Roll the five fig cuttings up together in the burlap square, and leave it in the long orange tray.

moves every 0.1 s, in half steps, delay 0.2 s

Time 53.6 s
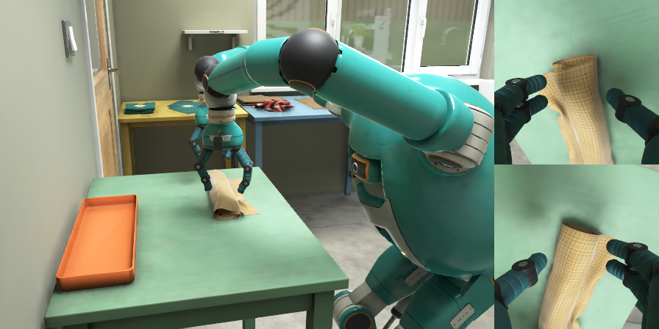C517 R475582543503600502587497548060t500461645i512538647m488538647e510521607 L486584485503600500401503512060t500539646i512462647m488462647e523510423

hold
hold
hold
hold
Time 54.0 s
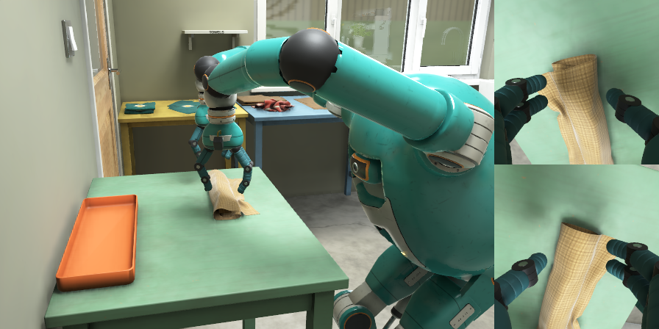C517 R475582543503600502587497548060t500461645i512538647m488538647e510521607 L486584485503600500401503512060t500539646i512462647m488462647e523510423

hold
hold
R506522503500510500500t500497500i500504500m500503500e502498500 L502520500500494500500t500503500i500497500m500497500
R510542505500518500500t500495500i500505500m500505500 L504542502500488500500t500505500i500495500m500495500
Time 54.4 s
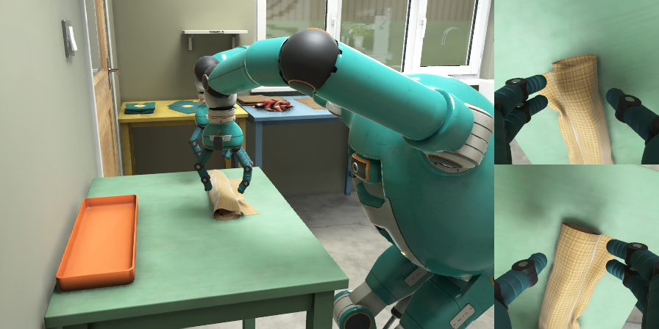C517 R475582543503600502587497548060t500461645i512538647m488538647e511521607 L486584485503600500401503512060t500539646i512462647m488462647e523510423

R508550503500514500500 L502552502500490498500
R504552502500506500500 L500550502500494500500
R502550500500502500500 L500546500
R500540500 L500538500500500500500
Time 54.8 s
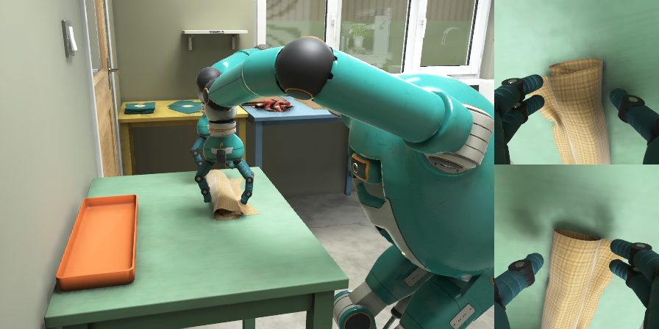C517 R477591544503600502592496540068t500457645i512542647m488542647e511522608 L486592485504600500400504506068t500543646i512458647m488458647e521513423

R500522500 L500522500
hold
hold
hold
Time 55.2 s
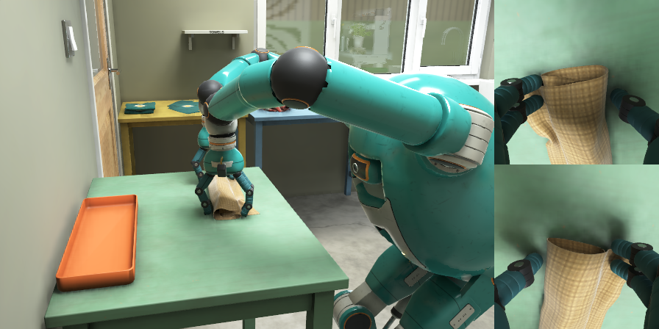C517 R477597544503600501592497540069t500456645i512542647m488543647e510525608 L486599486503600500400503505069t500544645i512457647m488458647e520517424

hold
hold
hold
Rt500499501
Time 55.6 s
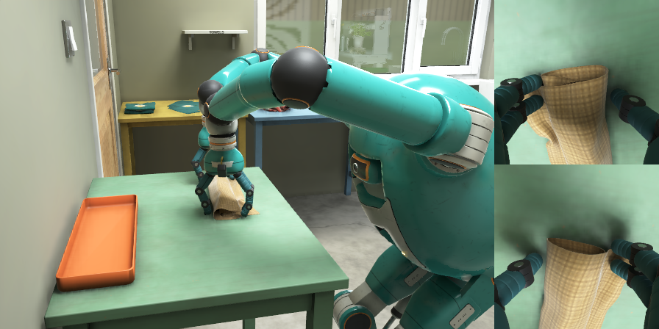C517 R477597544503600501592497540069t500456645i512542647m488543647e510525608 L486599486503600500400503505069t500544645i512457647m488458647e520517424

Lt500501500
hold
hold
hold
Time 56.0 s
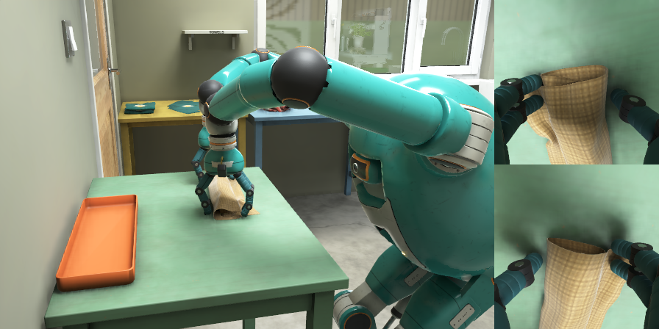C517 R477597544503600501592497540069t500456646i512542647m488543647e510525608 L486599486503600500400503505069t500544645i512457647m488458647e520517424

Rt500499500
hold
hold
hold
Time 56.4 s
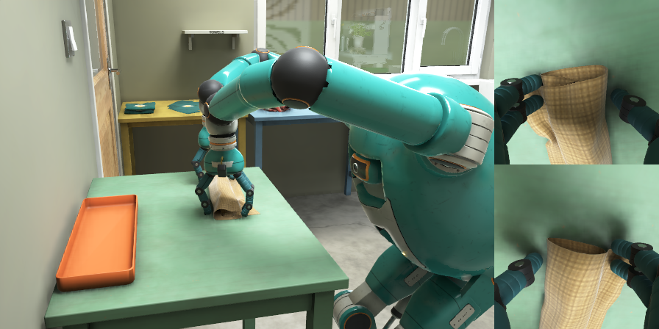C517 R477597544503600501592497540069t500456646i512542647m488543647e510525608 L486599486503600500400503505069t500544645i512457647m488458647e520517424

hold
Rt500501500i500497500m500498500 Lt500498500i500502500m500502500
Rt500504500i500495500m500495500 Lt500495500i500505500m500505500
hold
Rt500505500i500495500m500495500 Lt500495500i500505500m500505500
Rt500505500i500495500m500495500 Lt500495500i500505500m500505500
Rt500505500i500495500m500495500 Lt500495500i500505500m500505500
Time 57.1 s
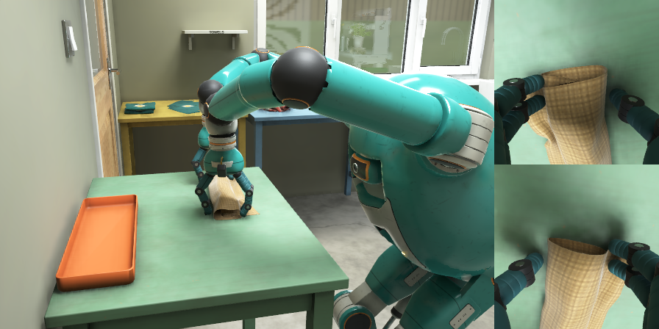C517 R477597544503600501592497540065t500457646i512539647m488540647e510525608 L486599486503600500400503505064t500542645i512461647m488461647e520517424

Rt500505500i500495500m500495500 Lt500495500i500505500m500505500
Rt500505500i500495500m500495500 Lt500495500i500505500m500505500
Rt500505500i500495500m500495500 Lt500495500i500505500m500505500
Rt500505500i500495500m500495500 Lt500495500i500505500m500505500
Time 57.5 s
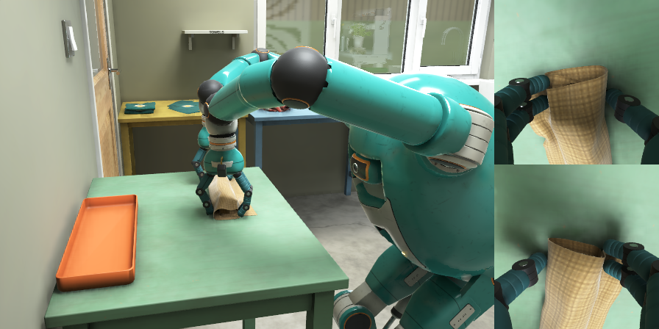C517 R477597544503600501592497540056t500461646i512534647m488535647e510525608 L486599486503600500400503505055t500538645i512466647m488466647e520517424

Rt500505500i500495500m500495500 Lt500495500i500505500m500505500
Rt500506500i500495500m500495500 Lt500495500i500506500m500506500
Rt500506500i500495500m500494500 Lt500495500i500505500m500506500
Rt500506500i500495500m500494500 Lt500495500i500506500m500506500
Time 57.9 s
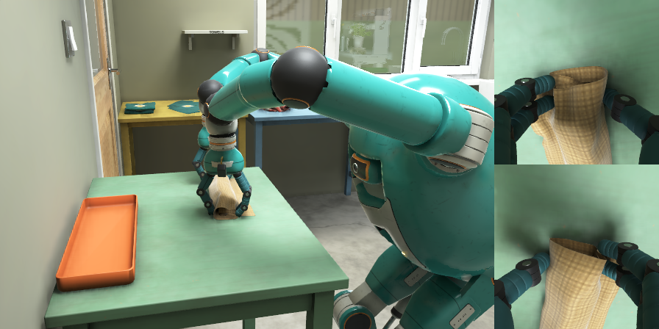C517 R477597544503600501592497540047t500465646i512528647m488529647e510525608 L486599486503600500400503505045t500533646i512471647m488471647e520517424

Rt500506500i500495500m500494500 Lt500495500i500506500m500506500
Rt500506500i500495500m500494500 Lt500495500i500506500m500506500
Rt500506500i500495500m500494500 Lt500495500i500506500m500506500
Rt500506500i500495500m500494500 Lt500495500i500506500m500506500
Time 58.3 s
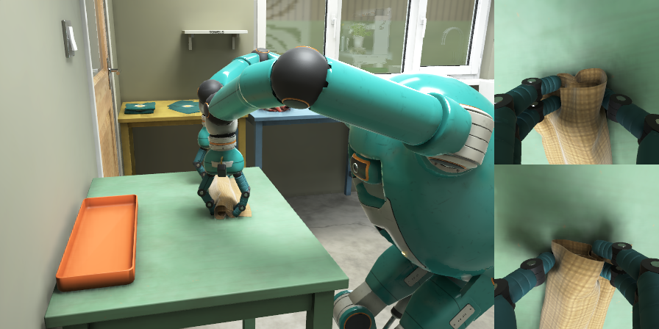C517 R477597544503600501592497540036t500470646i512523647m488523647e510525608 L486599486503600500400503505034t500529646i512478647m488478647e520517424

Rt500507500i500495500m500494500 Lt500495500i500506500m500506500
Rt500507499i500495500m500494499 Lt500495500i500506500m500506500
Rt500507499i500495500m500494499 Lt500494500i500506500m500506500
Rt500507499i500495500m500494499 Lt500494500i500506500m500507500
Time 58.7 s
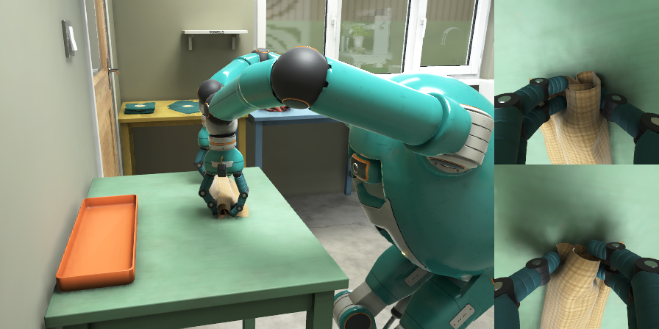C517 R477597544503600501592497540025t500475646i512517647m488517647e510525608 L486599486503600500400503505023t500524646i512484647m488484647e520517424

Ri500495500m500495500 Lt500494500i500506500m500507500
Rt500505500i500495500m500495500 Lt500494499i500506499m500507499
Rt500505500i500495500m500495500 Lt500494500i500506500m500507499
Rt500505500i500494500m500494500 Lt500494500i500506500m500507499
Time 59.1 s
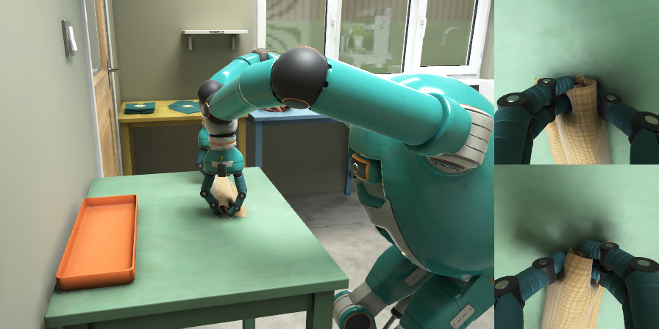C517 R477597544503600501592497540013t500482645i512512647m488512647e510525608 L486599486503600500400503505012t500519646i512491647m488489648e520517424

Rt500506500i500494500m500494500 Lt500494500i500505500m500507499
Rt500506500i500494500m500493499 Lt500493499i500505499m500507499
Rt500506500i500494500m500497499 Lt500495498m500505498
Rt500507499 Lt500488495i500509496m500510496
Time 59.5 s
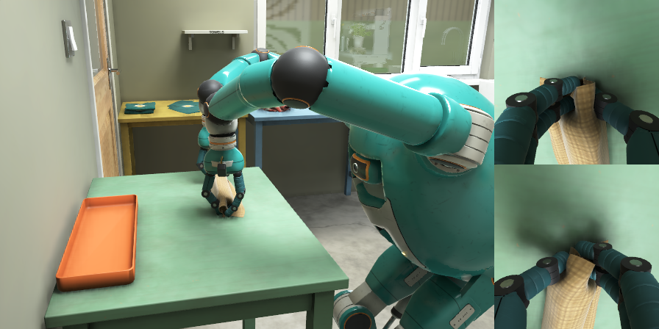C517 R477597544503600501592497540005t500486646i512506647m488509648e510525608 L486598486503600500400503505004t500516647i512496648m488493648e520517424

Rt500505498i500497499m500494498 Lt500482492i500513494m500514493
Rt500512495i500492496m500488496 Lt500480491i500515493m500516492
R500504500t500517492i500487493m500483493 Li500514493
Rt500519491i500486493m500483493
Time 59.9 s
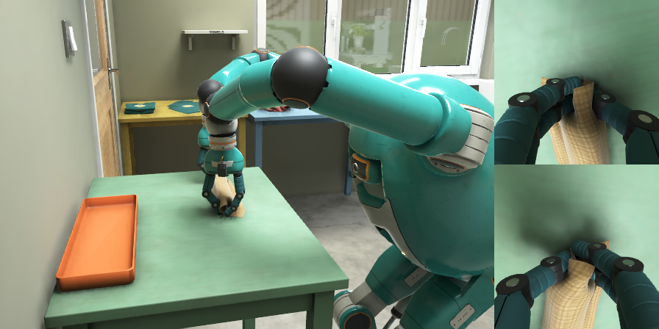C517 R477597544503600501592497540001t500488647i512503648m488509648e510525608 L486598486503600500400503506002t500514646i512497647m488495648e520517424

Ri500487493m500484493
hold
hold
hold
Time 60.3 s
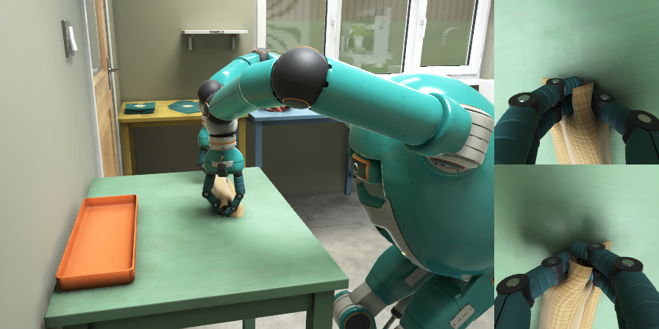C517 R477597544503600501592496540000t500489646i512501647m488506648e510525608 L486599486503600500400503506001t500514646i512497647m488495647e520517424

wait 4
R498502500
R498492500 L498492500
R498478500 L498478500
R498464500 L500464500
R500458500 L500458500
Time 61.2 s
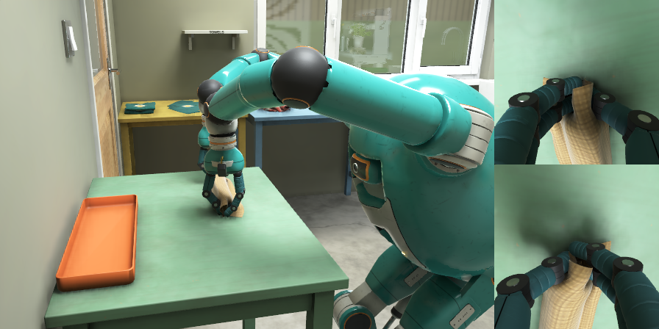C517 R477597544503600501592496540000t500490646i512501647m488506648e510525608 L486598486504600500400504506001t500514646i512497647m488495647e520516424

R500460500 L500460500e510476501
R500468500 L500468500
R500482500 L500482500
R500494500 L500494500
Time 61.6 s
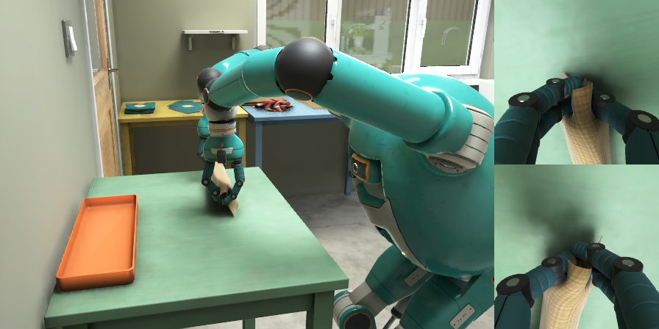C517 R477589544503600501592497540000t500490646i512501647m488506648e511523608 L486591485503600500400503506000t500514646i512497647m488496647e522512423

hold
hold
hold
hold
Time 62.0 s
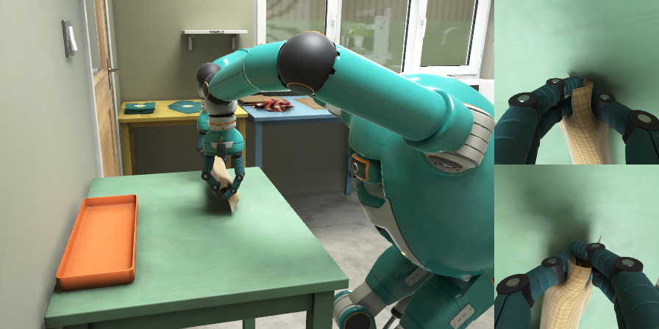C517 R477586544503600501592497540000t500490646i512501647m488506648e511522608 L486588485503600500400503505000t500514646i512497647m488496647e522511423

hold
R485488487500500502500 L487488487500500504500
R470474471499500506500 L472474474499500506500
R456464456499500510500e477484464 L457462458499498510500
R446460449497498512500e474480454 L450458450497498512500
R441462443497498514500 L443462443497498512500
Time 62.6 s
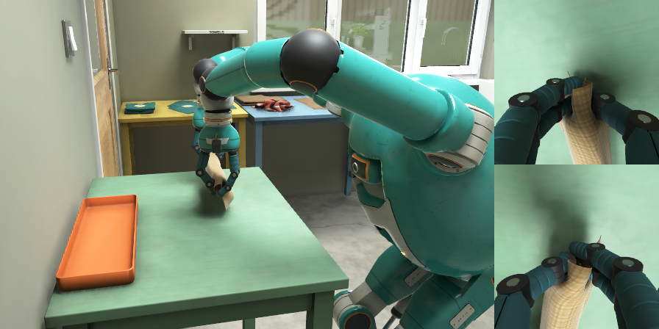C517 R473583540500600501592499540000t500490646i512501647m488506648e509521605 L482584482500600499400500505000t500514646i512497647m488496647e523510422

R437472438497498514500 L439472439497498512500
R433486436499500512500 L435486436497498514500
R433494436499500512500 L435494436497500514500
R433500436497498514500 L435498436499500512500
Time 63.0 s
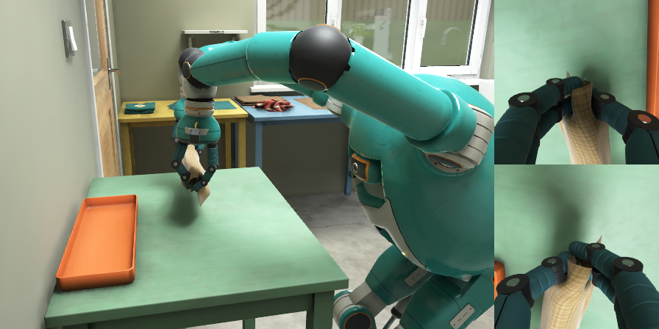C517 R459575527491600499591508541000t500490646i512501647m488506648e503518594 L469577469491600497400492504000t500514646i512497647m488496647e526509417

R433502436497498514500 L433500436499498512500
R433504436497498514500e476504428 L433502436497498512500e497512494
R431502434497500514500 L435502436497498514500e496510496
R433500434497500514500 L435500436497498514500
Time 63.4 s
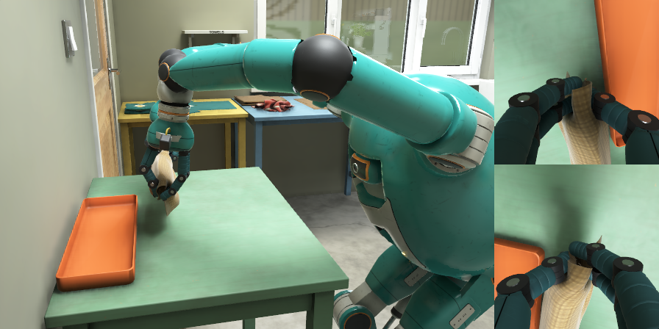C517 R446575514484599497590516541000t500490646i512501647m488506648e496520579 L457577456484599496401484503000t500514646i512497647m488496647e526512413

R433502436499498512500 L435502436497498512500
R431502436499498512500 L433500436499500512500
R433502436497498514500 L435502438499500512500
R437504438497498514500 L439504441497498514500
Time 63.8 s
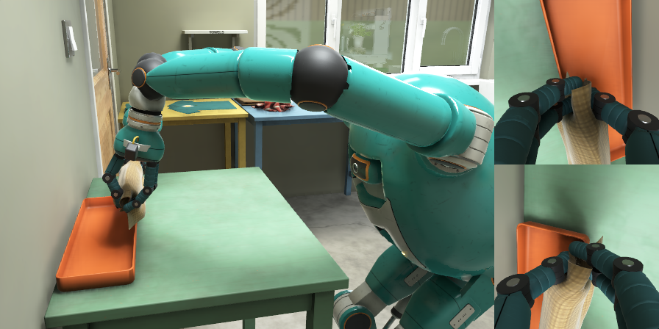C517 R430576498475597496587524542000t500490646i512501647m488506648e492522561 L441577440475597493403475503000t500514646i512497647m488496647e524516413

R441508443497500512500 L442508445497498512500
R454524456499500510500 L454524456497498510500
R469542469499500508500 L470542471
R487550485500500502500 L489550487500500500500
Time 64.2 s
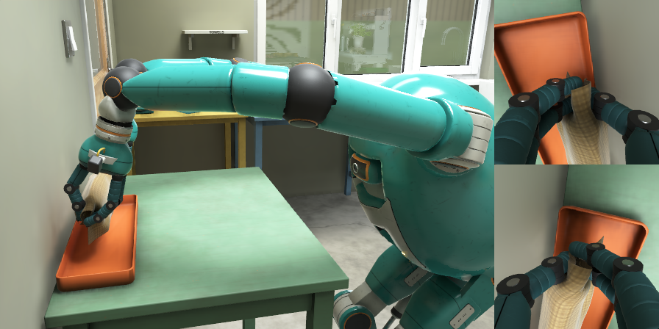C517 R417577485468594493585532542000t500490646i512501647m488506648e492528539 L428579427468594492405468502000t500514646i512497647m488496647e521522415

R504550498500500496500 L504550498502500496500
R514544503501500492500 L514544503503500494500
R518538504503500490500 L520538504501500490500
R520530504503500490500 L520530504501500488500
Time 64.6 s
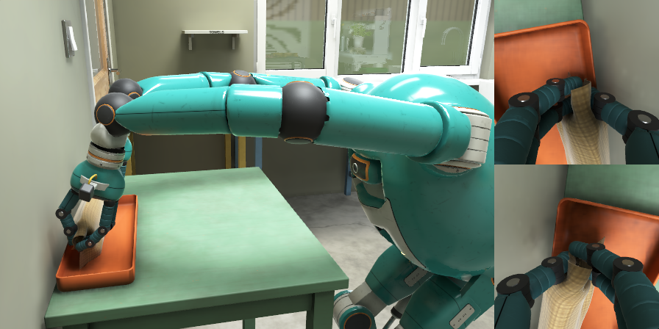C517 R415588483468595494585531542000t500490646i512501647m488506648e493535531 L427589425468595492405468502000t500514646i512497647m488496647e519529416

R520526504503500488500 L520528504503500488500
R514516503 L514518503
hold
hold
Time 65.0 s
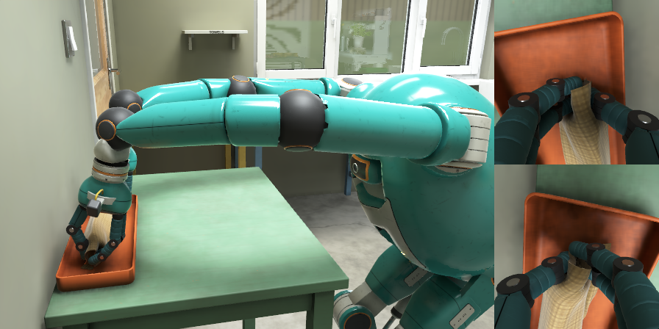C517 R419594483475597496587524543000t500490646i512501647m488505648e493539531 L431596426476597494403476502000t500514646i512497647m488496647e518532415

L500498502500500498500
hold
L500500500
R500502500
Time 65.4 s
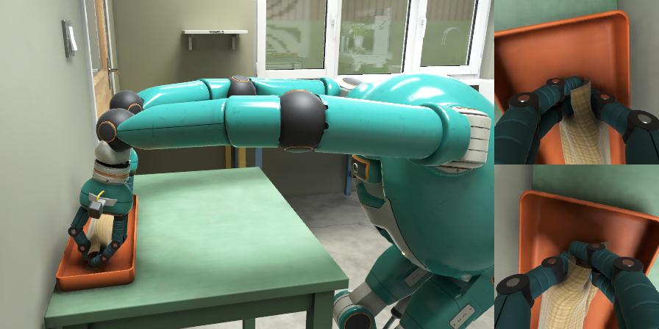C517 R420595483476597496587524543000t500490646i512501647m488505648e493539532 L431596426477597494403477502000t500514646i512497647m488496647e518532415

hold
hold
R500500500t500513493i500493495m500490494 Lt500485493i500509495m500509495
Rt500502497i500506499m500502498 L500498500t500496497i500496498m500497498
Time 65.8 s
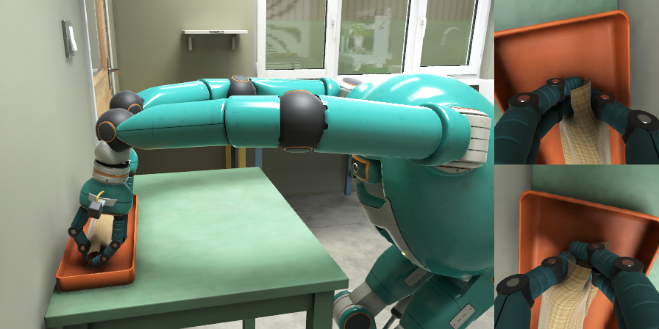C517 R420595483476597496587524543000t500490646i512501647m488505648e493539532 L431596426477597494403477502000t500514646i512497647m488496647e518532415

R500498500t500492499i500516500m500512499 L500496500t500504499i500486499m500487499
R500496502t500490500i500518500m500513499 L500494500t500507500i500484500m500486500
R499480506t500489501i500516501m500513500 L503482494t500508500i500485500m500486500
R499464514t500495500i500508500m500506500 L505466488t500505500i500492500m500493500
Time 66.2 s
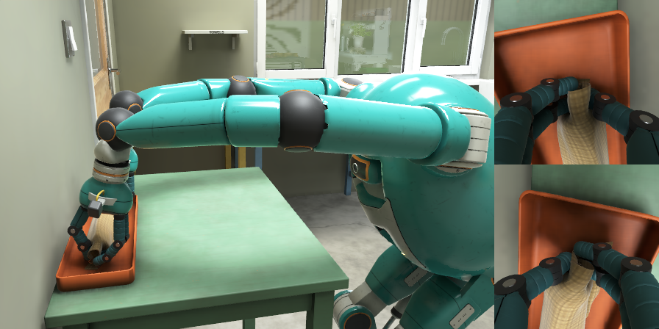C517 R420595483476597496587524543006t500487645i512509646m488511646e493539532 L431596426477597494403477502008t500515645i512491646m488489646e518532415

R500450518t500498500i500502500 L508452483t500501500i500498500m500498500
R504446522500502498500 L512446481
R524442524498506496500 L531440487502496498500
R548440526499512492500t500501500 L555440493503490494500e536446459
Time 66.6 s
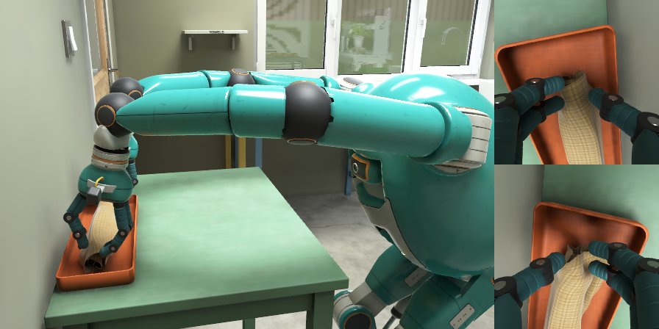C517 R420586487476597496587524543023t500479645i512520646m488520646e492535535 L433588423477597494403477502024t500521645i512480646m488480646e520529413

R572440526499518490500 L578444501505486490500e546440452
R588448524497520488500 L594450508507484489500
R590456524497522486500 L594456508507482487500
R583460521499520486500e512460549 L586460509507484487500
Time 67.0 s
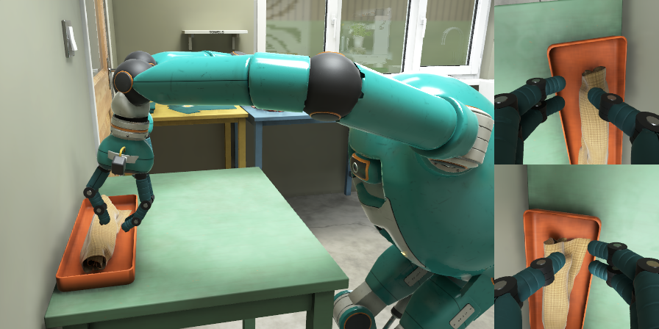C517 R432574492481598497592519534022t500480645i512519646m488520646e492525548 L446575422481598495402481493022t500520645i512481646m488481646e527518405

R565468516499516488500 L568470508505488490500
R545478510499512492500 L548478506503492492500
R524490506 L524490504503496494500
R508496503
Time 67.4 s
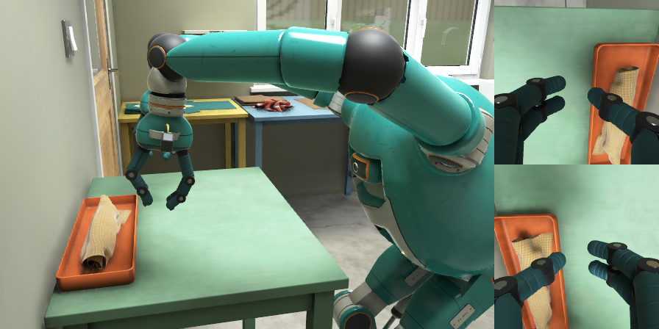C517 R448566497488599498597512521022t500480645i512519646m488520646e494516560 L463567424488599497402488482022t500520645i512481646m488481646e537510396

R502500500500500498500 L500500500
hold
hold
hold
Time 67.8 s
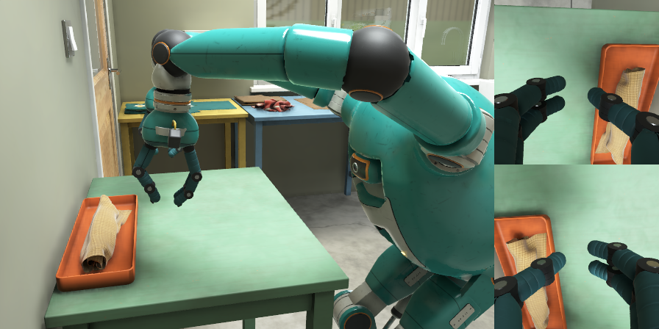C517 R450565497489599498598511519022t500480645i512519646m488520646e494515562 L465566424490599498402490481022t500520645i512481646m488481646e539509395

hold
hold
hold
hold
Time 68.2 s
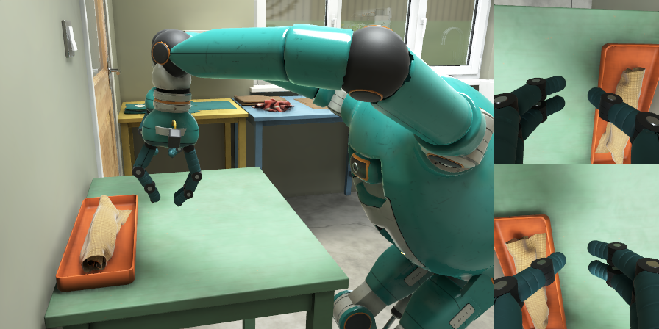C517 R450565497490599498598511519022t500480645i512519646m488520646e494515562 L464566424490599498402490481022t500520645i512481646m488481646e539509395

hold
hold
hold
hold
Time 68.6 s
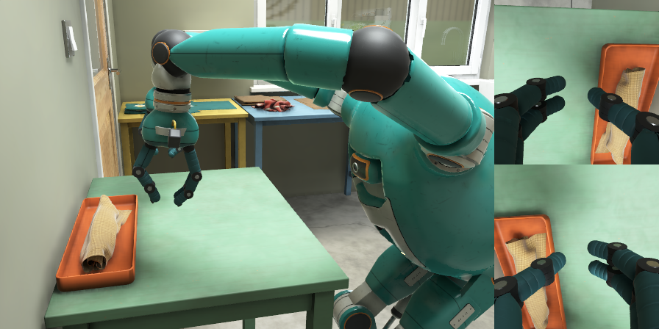C517 R450565497490599498598511519022t500480645i512519646m488520646e494515562 L464566424490599498402490481022t500520645i512481646m488481646e539509395

done
